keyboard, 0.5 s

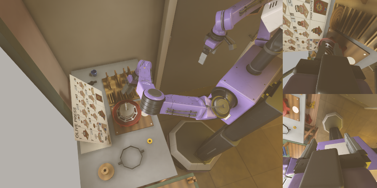R 350 653 626, 0 100 0, 70 0 71, 94. L -80 935 581, -54 79 -31, 72 62 32, 29. Base. Camera 1085, 2 86 52, 100 -2 0

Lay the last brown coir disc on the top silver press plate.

L> a38 f4 w25 i9 e3 l18
